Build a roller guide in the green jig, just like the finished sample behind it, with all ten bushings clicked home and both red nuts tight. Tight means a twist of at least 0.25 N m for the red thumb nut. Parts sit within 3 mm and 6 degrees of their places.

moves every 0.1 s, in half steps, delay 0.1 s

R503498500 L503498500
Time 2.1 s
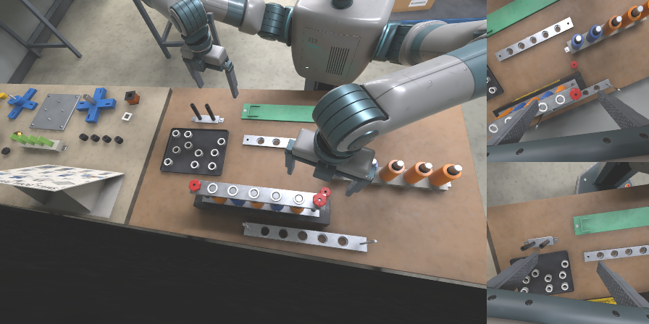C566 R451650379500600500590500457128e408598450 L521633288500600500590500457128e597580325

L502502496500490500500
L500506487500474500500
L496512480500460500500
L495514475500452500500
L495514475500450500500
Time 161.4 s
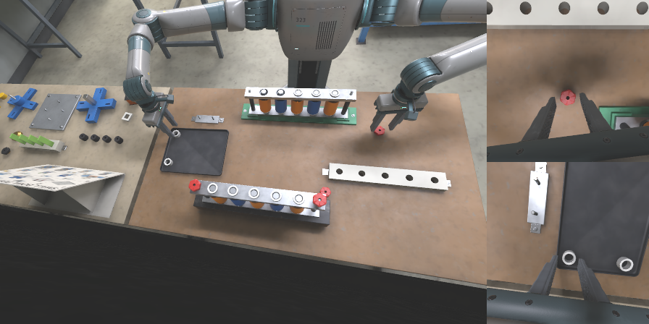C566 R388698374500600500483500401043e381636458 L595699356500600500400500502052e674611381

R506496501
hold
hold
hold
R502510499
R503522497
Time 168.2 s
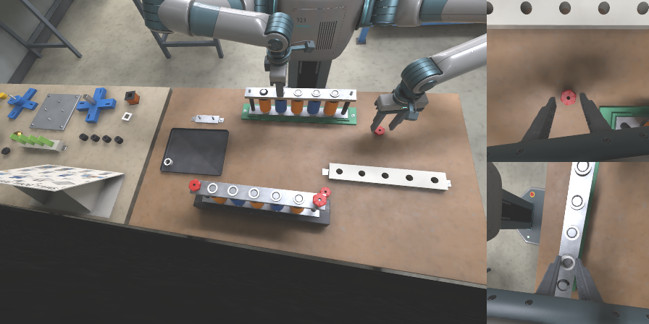C566 R505669387502599513484513402030e424593408 L596699356500600500400500502052e674611381

R500508503480500504500
R500510503480500504500
R498512504
R498512504491500502510
R498512501496500501508
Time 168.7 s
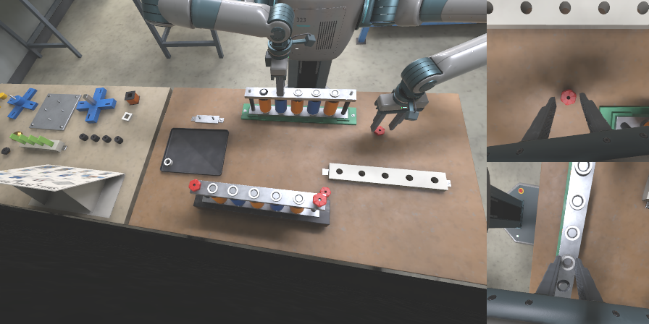C566 R505670388500600501484501401030e424591410 L596699356500600500400500502052e674612381

R498504504
hold
R498496504
R500480503e500488510
R498466501
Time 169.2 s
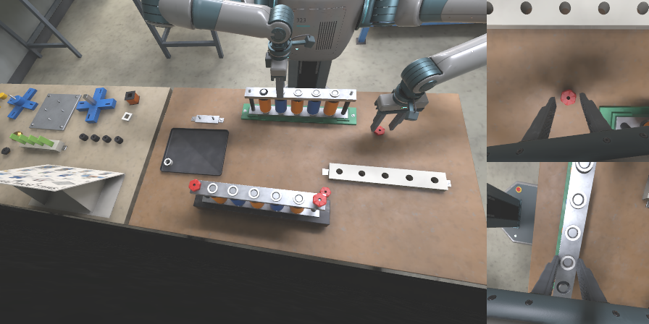C566 R505670388500600500484500401038e424590410 L595699356500600500400500502052e674612381

R500468503
R500482503500500500484
R500500503
R498510501
R498518501
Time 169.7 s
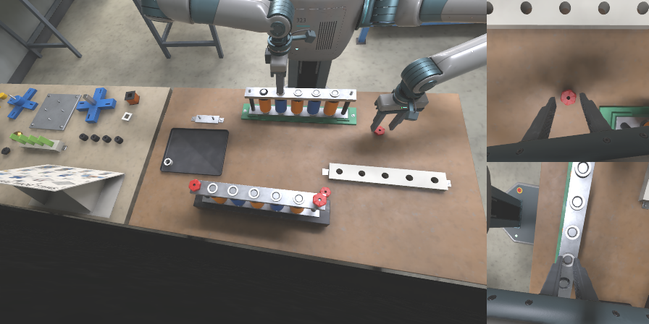C566 R505667388500600500484500401022e424588412 L595699356500600500400500502052e674612381

R500524503
R500528503
R500530503
R500526503
R498524501
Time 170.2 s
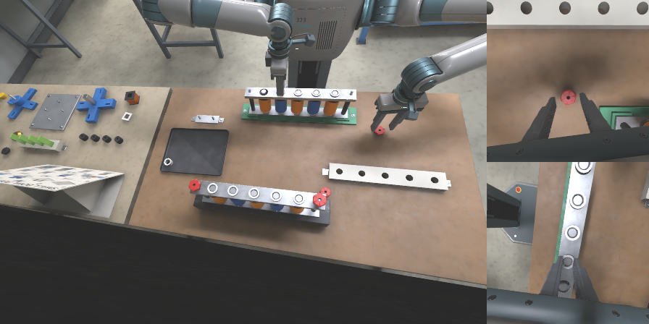C566 R505670388500600500484500401022e424590411 L596699356500600499400500502052e674611381

R498508501
R498494501
R500490503
hold
R498490504
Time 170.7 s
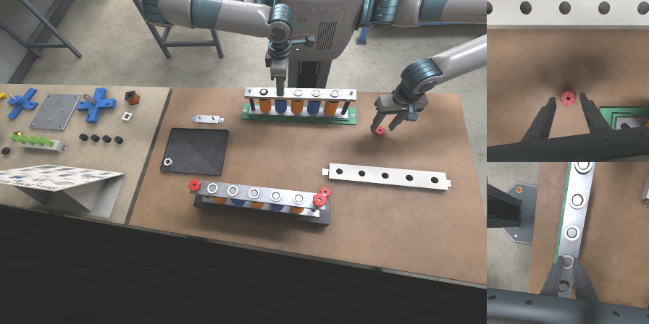C566 R505670388500600501484500401022e424590410 L595699356500600500400500502052e674612381

hold
hold
hold
R483488496
R464480488e472506523
R430476475e448518538
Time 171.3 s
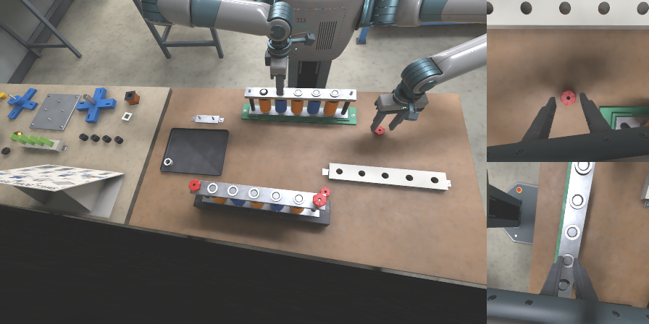C566 R504669388500600500484500401022e424590411 L596699356500600500400500502052e674612381

R400480463499502498521
R379490454
R368502450
R364510448e427560547
R364516448500500503500e436556545
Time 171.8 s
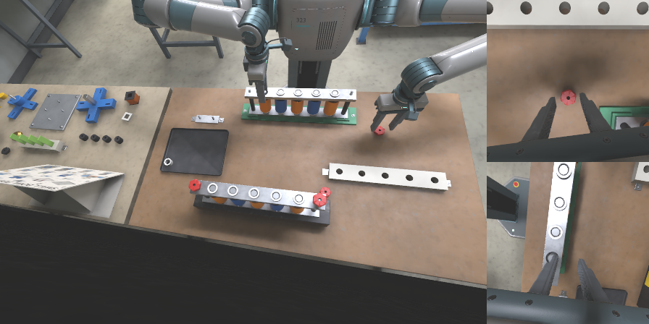C566 R484666379501600500484500401043e407600422 L595699356500600500400500502052e674612381

R364522448e443554541
R364526448e448554540
R364530448
R364534448
R366536450
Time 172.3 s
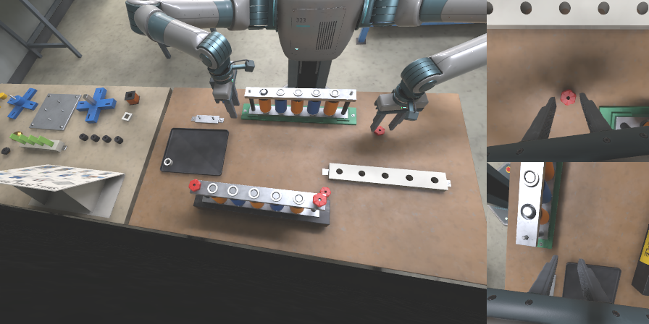C566 R460670370501600500484500401043e398608429 L595699356500600500400500502052e674612381

R367538449
R367540449e477540516
R367542449
R369542447
R370544449
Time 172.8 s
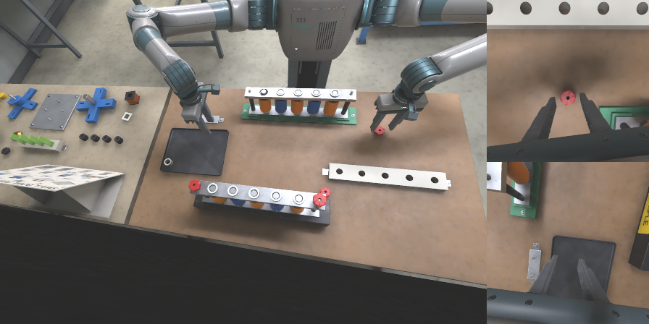C566 R433678359501600501484501401043e392618434 L595699356500600500400500502052e674611381

R370544449
R370546449e499528486
R372546448e504524476
R372548448e509522470
R377548448
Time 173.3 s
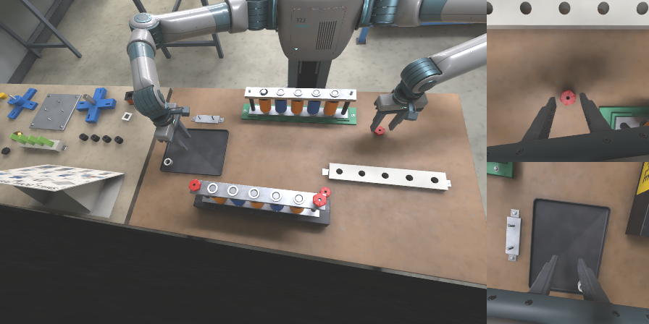C566 R408687349501600501484501401043e391624432 L595699356500600500400500502052e674611381

R384546453
R406542461
R430534472
R459522482
hold
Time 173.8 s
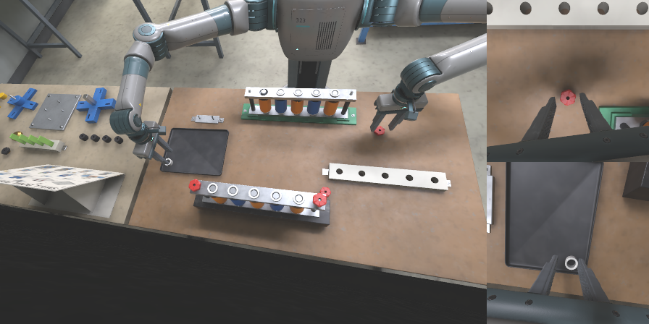C566 R385697340501600501484501401043e393630425 L595699356500600500400500502052e674612381

hold
hold
hold
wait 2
R503496500
R504496499
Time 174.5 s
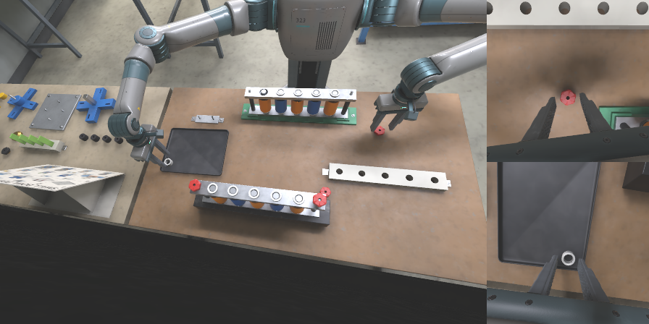C566 R384698339500600500484500401043e393630424 L595699356500600500400500502052e674612381

hold
hold
hold
hold
R501510502
R501522502
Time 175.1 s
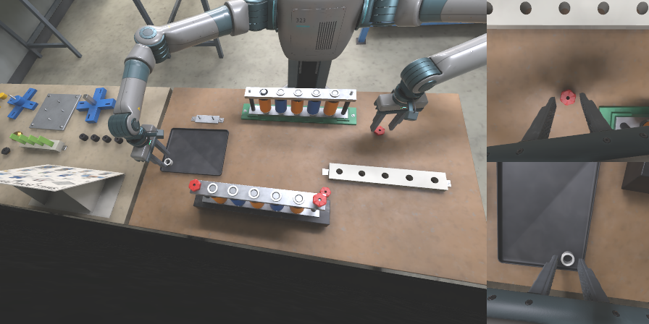C566 R384698339500600500484500401043e394630424 L595699356500600500400500502052e674612381

R500530503
R500528503
hold
R503508503
hold
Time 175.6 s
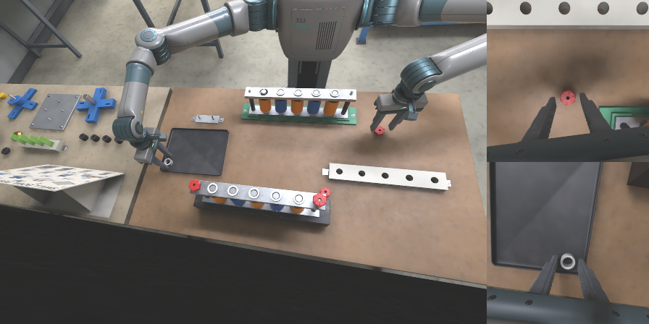C566 R384703339500600500484500401043e393632424 L595699356500600500400500502052e674612381

hold
hold
R501498502500500500460
R501498502500500500460
R501498502500500500461
hold
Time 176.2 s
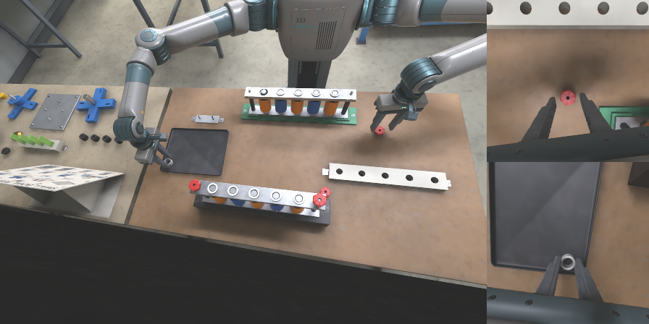C566 R384703339500600500484500401031e393632424 L595699356500600500400500502052e674612381

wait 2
R501478502
R504460502
R517446502
R538444505
R570444510503500500500
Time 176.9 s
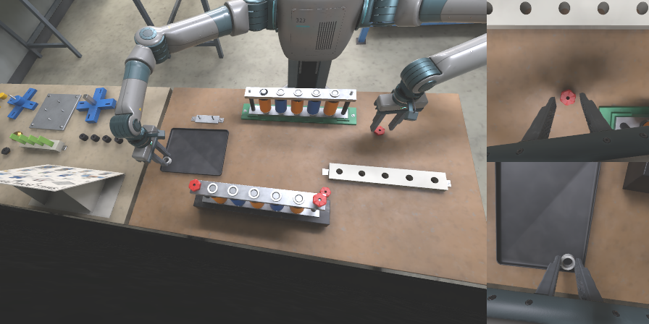C566 R386697339500600500484500401031e393630424 L595699356500600500400500502052e674612381

R601444518504500499500e508464501
R622442526506500498500
R633444536
R635446544506500498500
R636448552506500498500
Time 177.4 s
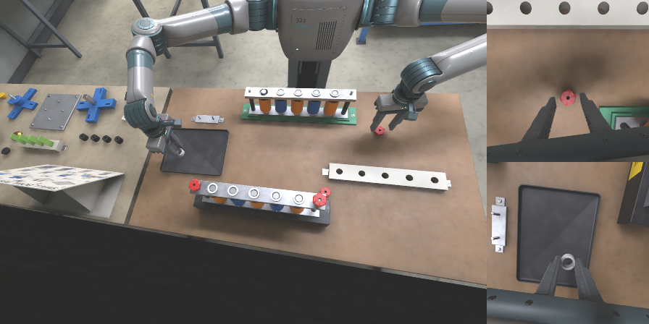C566 R405687343500600502483502401031e394624426 L595699356500600500400500502052e674612381

R634450556506500498500e510466502
R634450559506500498500e513464500
R632452563506500498500e514462499
R633452567506500498500e516464494
R631454571506500498500e519462492
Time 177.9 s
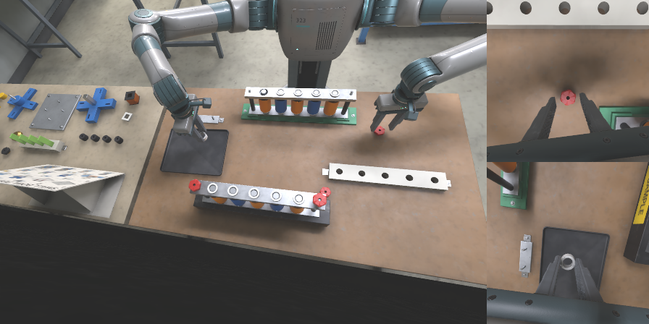C566 R431678354500600505483505401031e395617427 L595699356500600500400500502052e674612381

R628456574506500498500e522460489
R628458576507500496500
R626458578
R626462581507500496500
R625464583e536452481
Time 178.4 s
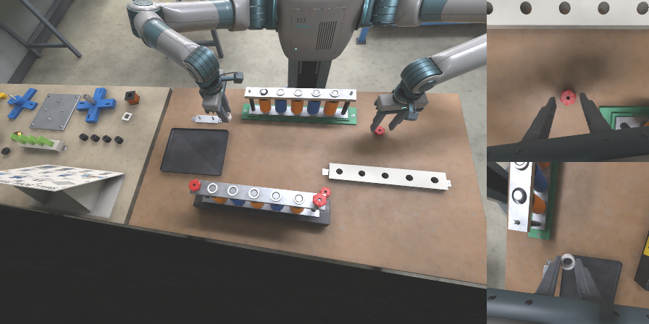C566 R457669368501600508484508402031e399609426 L595699356500600500400500502052e674612381

R625468586506500498500e540450480
R624472587506500498500e545446479
R615480584506500498500
R603488578506500498500
R579504562
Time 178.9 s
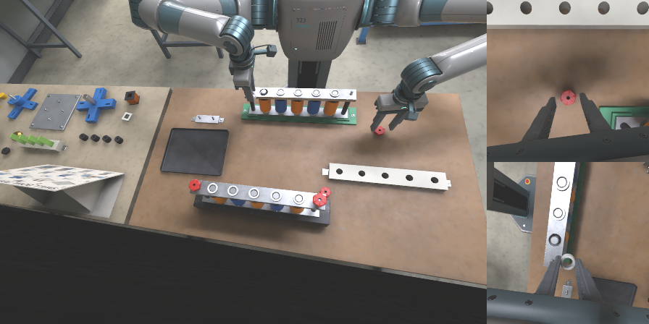C566 R480664384501599511484511402031e407599423 L595699356500600500400500502052e674612381

R556514542505502496500
R532516523
R515510511
R505504506
hold
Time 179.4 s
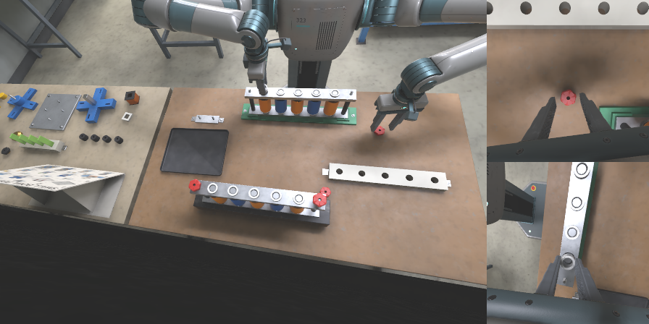C566 R489666390503599514483514402031e412596419 L595699356500600500400500502052e674612381

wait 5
R497500503
hold
hold
hold
hold
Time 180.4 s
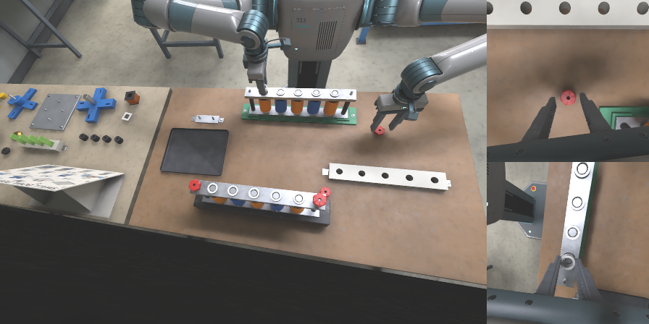C566 R489667391503599514483514402031e411596419 L595699356500600500400500502052e674612381

R500506503500498500500 L498512501
R501512504 L497524503501500502500
R500514503 L497532503
R500510503 L500530503
R500506500 L500520503
R499502498498500501500 L500510503500500500460
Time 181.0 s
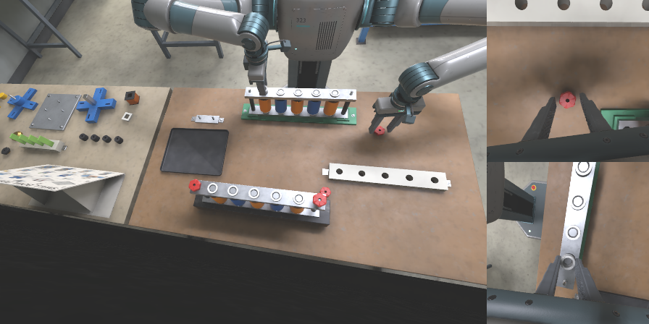C566 R489668391503599514484514402031e411597419 L595703356500600500400500502052e674614380

R497500497 L500504503500500500460
R497500497494500502500 L500500503500500500460
R499502498488500502500 L500500503500500500490
R501504502481500502500 L500500503500500500490
R500506503480500504500e498486517 L500500503500500500490
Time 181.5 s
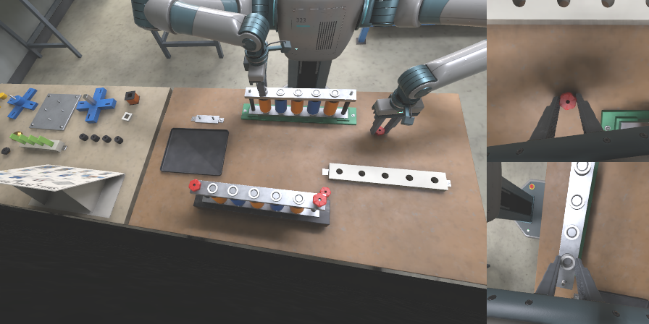C566 R489669390502599510484511402031e411597419 L595705356500600500400500502036e674615380

R501508504480500504500
hold
R500504503493500501510
R500504503497500500507
R498504504
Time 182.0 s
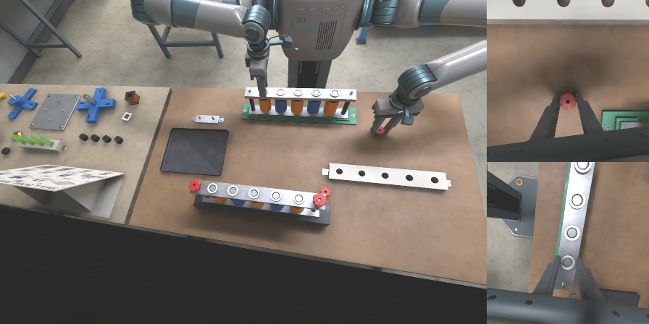C566 R489670390500600500484500401041e411595422 L595705356500600500400500502036e674615380

R499502506
R501496504
R501480504
R500466503
R500470503
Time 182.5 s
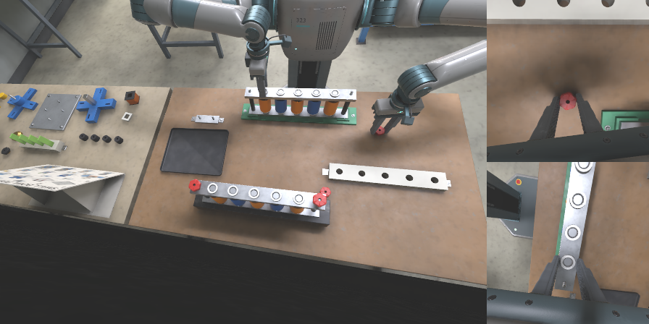C566 R489670391500600500484500401038e411595422 L595705356500600500400500502036e674615380

R498484501500500500484
R498498501
R500508500
R501516502
R500524503
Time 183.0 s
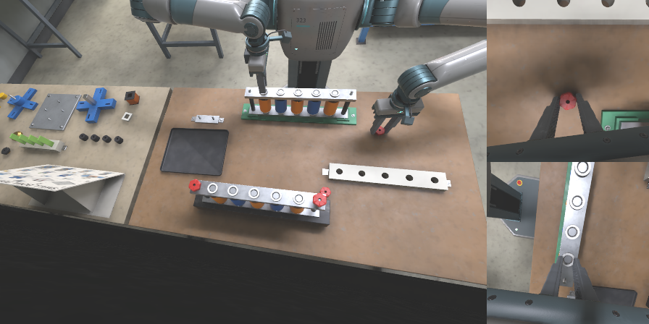C566 R489668391500600500484500401022e411595422 L595705356500600500400500502036e674615380

R500528503e501510489
R500530503e500508490
R500526503
R498524501 L500500500
R498508501
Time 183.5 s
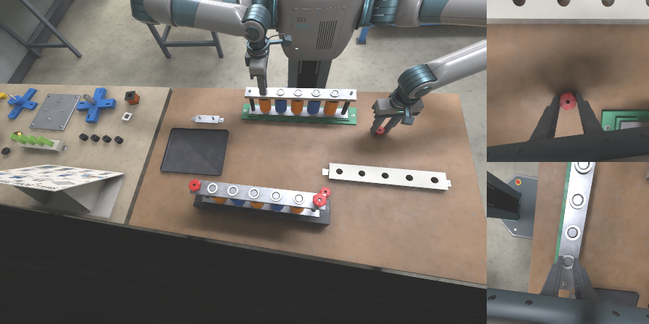C566 R489670391500600499484499401022e410595422 L595705357500600500400500502036e674614379

R498494501
R500490503
hold
hold
hold
